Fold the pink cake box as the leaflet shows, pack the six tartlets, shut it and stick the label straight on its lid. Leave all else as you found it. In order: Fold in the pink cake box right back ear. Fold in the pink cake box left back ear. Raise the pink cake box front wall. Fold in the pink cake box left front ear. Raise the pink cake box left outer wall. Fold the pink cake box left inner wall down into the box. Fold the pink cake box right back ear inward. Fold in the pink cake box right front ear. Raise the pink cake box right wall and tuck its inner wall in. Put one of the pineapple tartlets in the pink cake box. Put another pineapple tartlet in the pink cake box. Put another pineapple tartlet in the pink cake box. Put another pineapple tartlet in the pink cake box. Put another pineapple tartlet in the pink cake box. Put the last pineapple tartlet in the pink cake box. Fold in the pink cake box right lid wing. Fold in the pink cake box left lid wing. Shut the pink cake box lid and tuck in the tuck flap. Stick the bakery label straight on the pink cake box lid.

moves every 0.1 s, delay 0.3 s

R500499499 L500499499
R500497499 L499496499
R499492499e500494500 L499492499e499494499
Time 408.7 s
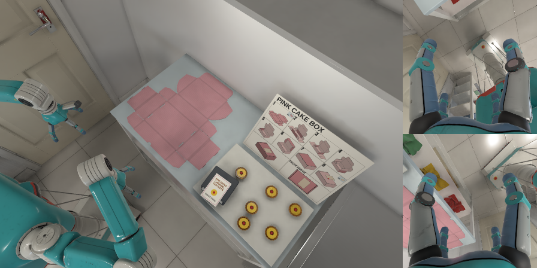C565 R429702291500600500410500544126t500427623i572500623m500572623r428500623e454683232 L369702353499600499589500455126t500573623i573500623m500427623r427500623e301670364

R499486499e499488499 L499486499e499487498
R499481499e499483499 L499481499e499483497
R499477499e500482501 L500477498e500481496
R499475499e500480502 L500475499e500478496
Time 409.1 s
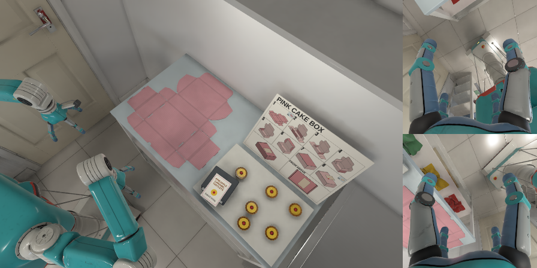C565 R429700291500600500410500544126t500427623i572500623m500572623r428500623e454681232 L369699353499600499589500455126t500573623i573500623m500427623r427500623e301667363

R500476499e500479500 L500475499e499478497
R500476499e499478499 L499476499e499478497
R499477499e499479499 L499477499e499479497
R499480500e500482500 L500479500e499481498
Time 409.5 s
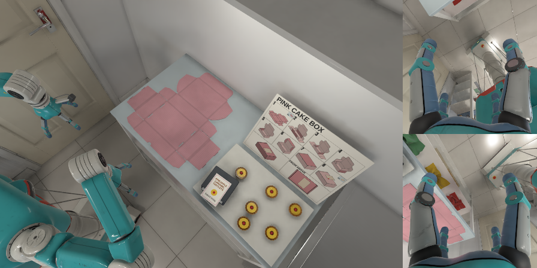C565 R429689290500600500410500544126t500427623i572500623m500572623r428500623e454672233 L369689353499600499589500455126t500573623i573500623m500427623r427500623e301658361

R500480500e500481500 L500480500e500481498
R500478499e499480499 L500478499e499480498
R499478499e500480499 L500479499e499480498
R499479499e500481500 L499479499e499480499
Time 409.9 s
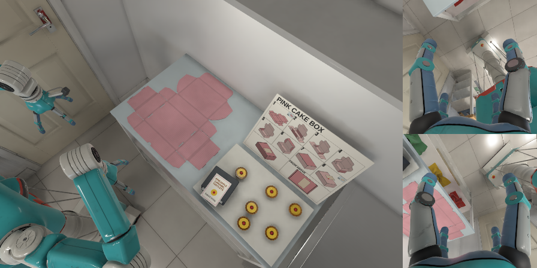C565 R429681291500600500410500544126t500427623i572500623m500572623r428500623e453663233 L369680353499600499589500455126t500573623i573500623m500427623r427500623e301649360

R500478499e500480499 L500478500e499480499
R500477500e499478499 L500477500e500479498
R500479500e500481500 L499479499e499480499
R499479499e500481500 L499479499e499480499
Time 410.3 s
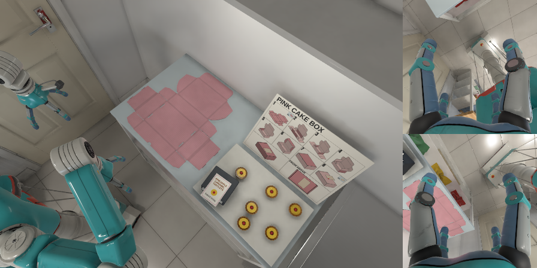C565 R429671291500600500410500544126t500427623i572500623m500572623r428500623e453654233 L369671353499600499589500455126t500573623i573500623m500427623r427500623e301640359

R499479499e500480500 L500479499e500480499
R500478499e500480500 L500479499e500480499
R500478499e500479500 L500478499e500479499
R500479499e500480499 L499479500e499480500
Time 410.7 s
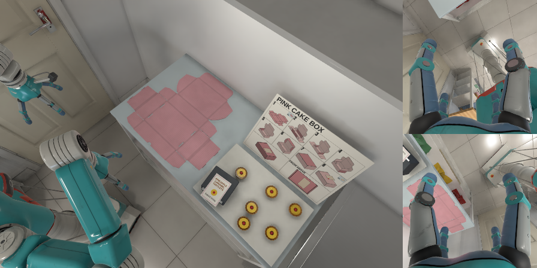C565 R429663291500600500410500544126t500427623i572500623m500572623r428500623e453645233 L369662353499600499589500455126t500573623i573500623m500427623r427500623e301631359

R499483500e500481498 L499483500e499482501
R499489500e500486498 L500489500e499488502
hold
R500498499
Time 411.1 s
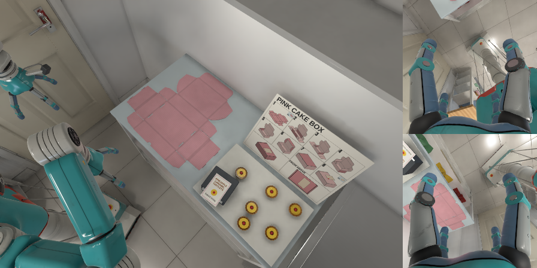C565 R429654291500600500410500544126t500427623i572500623m500572623r428500623e453636232 L369654353499600499589500455126t500573623i573500623m500427623r427500623e301622359

hold
hold
hold
hold
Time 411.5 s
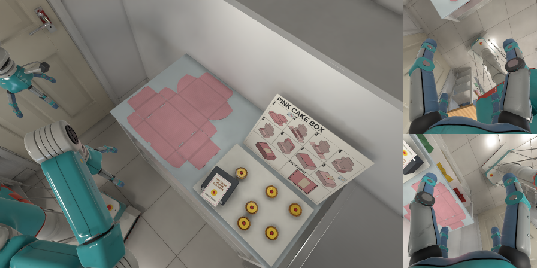C565 R429654291500600500410500544126t500427623i572500623m500572623r428500623e453634232 L369654353499600499589500455126t500573623i573500623m500427623r427500623e301621359

B500500495
L499498499 B499500486
B499500475
R499498496 B498499465
L500498497 B498498456
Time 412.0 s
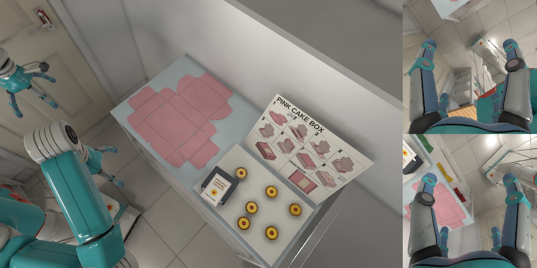C565 R429654290500600500411500545126t500427623i572500623m500572623r428500623e452634230 L370654353499600499589500455126t500573623i573500623m500427623r427500623e302621359

B498497448
B497496441
R500498499 B497494434
L500498499 B497492428
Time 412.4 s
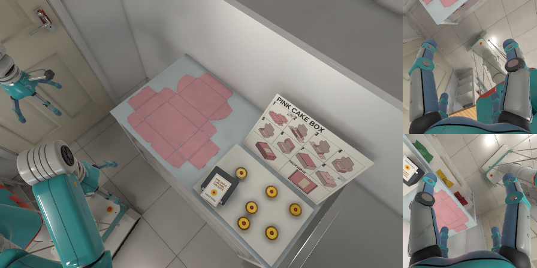C565 R429654276500600500416500554126t500427623i572500623m500572623r428500623e445634212 L377653345499600499583500445126t500573623i573500623m500427623r427500623e312621360

B496489425
B495488422
B495485418
R499498499 L499498499 B496483418
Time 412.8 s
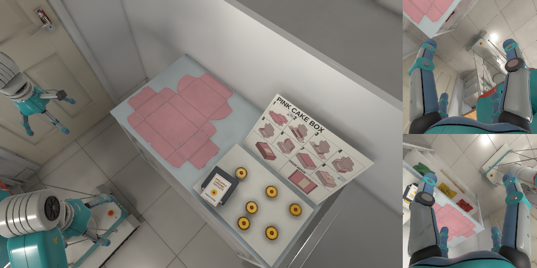C565 R427653253500600500428500570126t500427623i572500623m500572623r428500623e429634186 L390653331499600499571500430126t500573623i573500623m500427623r427500623e329621358

B496480418
B497477421
B498475424
B499473429
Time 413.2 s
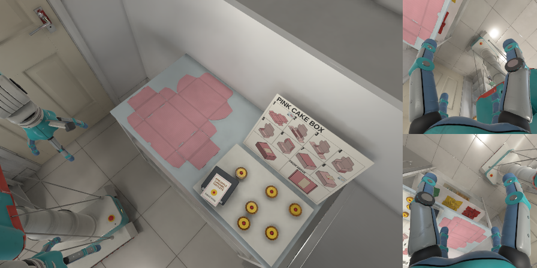C565 R419653227500600500446500584126t500427623i572500623m500572623r428500623e405634162 L401653311499600500553500415126t500573623i573500623m500427623r427500623e348621351

B500471434
B501469440
B502467452
B503466464
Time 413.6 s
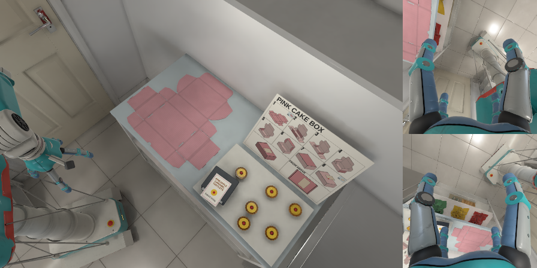C565 R406653206500600500465500594126t500427623i572500623m500572623r428500623e380634145 L406653292499600500534500406126t500573623i573500623m500427623r427500623e362621342

R500498501 B503464478
R501499501 B503463492
B503463495
L498498500 B508462500
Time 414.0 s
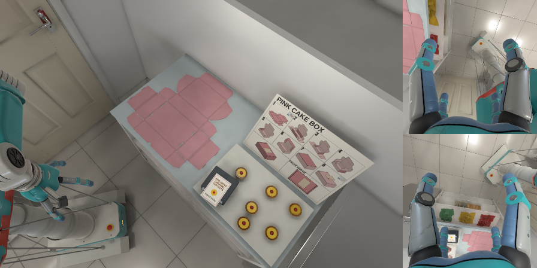C565 R396653193500600500479500598126t500427623i572500623m500572623r428500623e365634138 L409653278499600500520501402126t500573623i573500623m500427623r427500623e371621336

B518462501
R502499500 B530462513
L507501502 B540463519
B550464521
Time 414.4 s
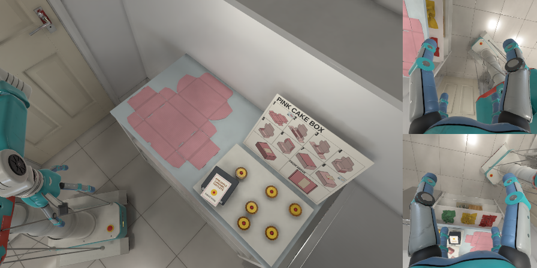C565 R395653190500600500483500599126t500427623i572500623m500572623r428500623e363634136 L410653275499600500516500401126t500573623i573500623m500427623r427500623e378621334

B558465521
B562466521
B565467521
B565468521
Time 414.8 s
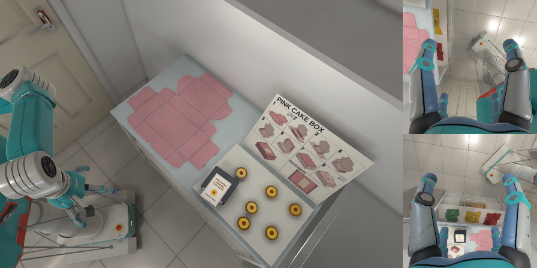C565 R414654193500600500484500599126t500427623i572500623m500572623r428500623e383634139 L431653277499600500515500401126t500573623i573500623m500427623r427500623e399621337

R500499501 B562469521
B557470521
B549471522
B540471523
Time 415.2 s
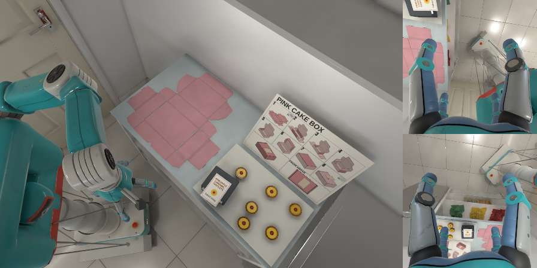C565 R441654196499600500485500599126t500427623i572500623m500572623r428500623e409634143 L458654281499600500515500401126t500573623i573500623m500427623r427500623e426621341

B529472523
L497498500 B517472524
hold
hold
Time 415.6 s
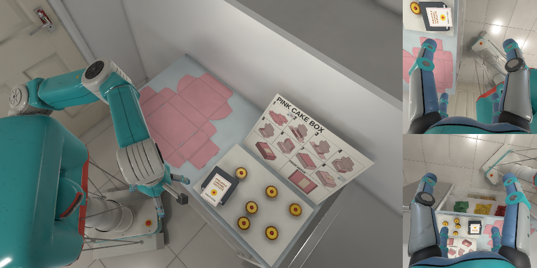C565 R459654199499600500485500599126t500427623i572500623m500572623r428500623e425634145 L476653283499600500514500401126t500573623i573500623m500427623r427500623e442621343

hold
hold
hold
hold
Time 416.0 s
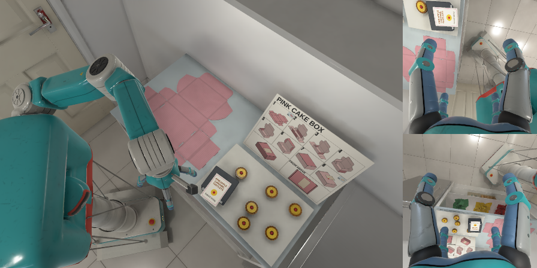C565 R464653203500600500481500598126t500427623i572500623m500572623r428500623e432634147 L477653288499600500518500402126t500573623i573500623m500427623r427500623e441621345

hold
hold
B500500500
R499499500 L499499500 B498500500
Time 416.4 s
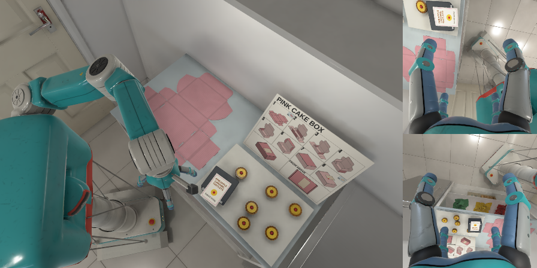C565 R464654202500600500481500598126t500427623i572500623m500572623r428500623e432634147 L478653287499600500518500402126t500573623i573500623m500427623r427500623e441621345

B495500499
B494500498
B497501497
B500501502
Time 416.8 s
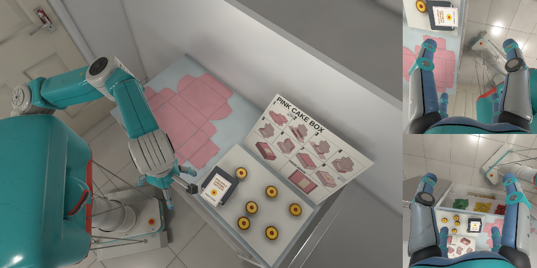C565 R464654203499600500480500598126t500427623i572500623m500572623r428500623e431634147 L477654288499600500519500402126t500573623i573500623m500427623r427500623e439621346

B501501513
B501501528
R499498501 B501501541
L497497501 B501502549
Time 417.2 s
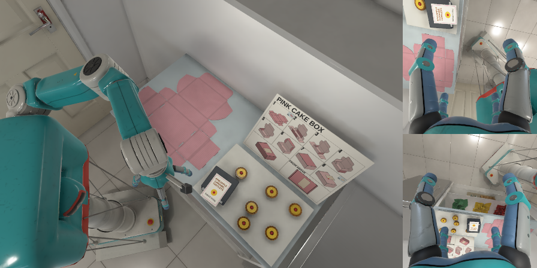C565 R463654203500600500480500598126t500427623i572500623m500572623r428500623e432634148 L475654288499600500519500402126t500573623i573500623m500427623r427500623e438621346

B502504557
B502505565
B502506572
R499498500 L499498500 B502508573
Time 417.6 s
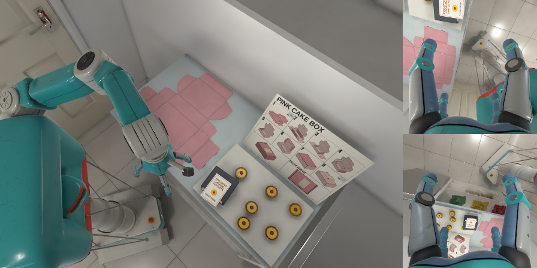C565 R472654213500600500468500595126t500427623i572500623m500572623r428500623e450634156 L474653299499600500531500405126t500573623i573500623m500427623r427500623e429621354

B503511574
L500499501 B503513574
B502515572
B501517568
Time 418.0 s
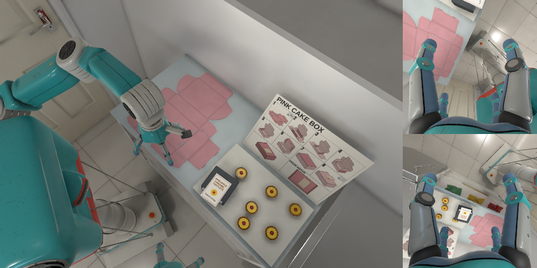C565 R486654236500600500448500586126t500427623i572500623m500572623r428500623e478634176 L469653320499600500551500414126t500573623i573500623m500427623r427500623e412621364

B501520564
B500523558
B499525554
B499527552
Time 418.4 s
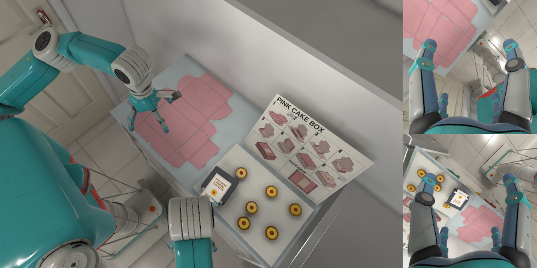C565 R496654264500600500429500571126t500427623i572500623m500572623r428500623e503634203 L459653342499600499570500429126t500573623i573500623m500427623r427500623e395621370

B500530545
R499499500 B500531538
B500533529
R499498497 B501533525
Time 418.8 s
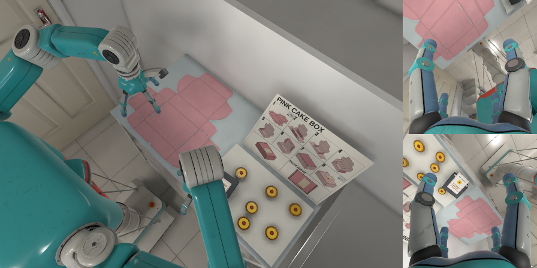C565 R499654283500600500419500558126t500427623i572500623m500572623r428500623e514634223 L450653354499600499581500441126t500573623i573500623m500427623r427500623e382621372

hold
hold
hold
hold
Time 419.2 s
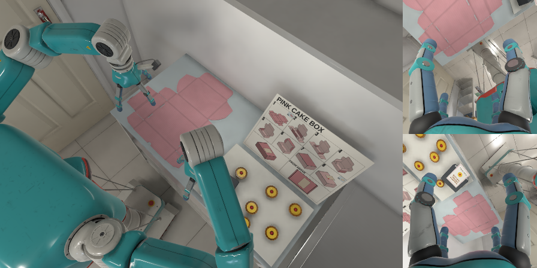C565 R499654290500600500415500553126t500427623i572500623m500572623r428500623e517634229 L445653358499600499584500446126t500573623i573500623m500427623r427500623e378621371

hold
L499498498
hold
R500499499
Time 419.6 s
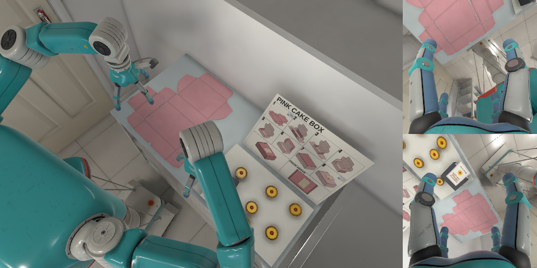C565 R499654291500600500415500552126t500427623i572500623m500572623r428500623e518634230 L445653358499600499585500447126t500573623i573500623m500427623r427500623e377621371

hold
hold
B501500500
B510500500
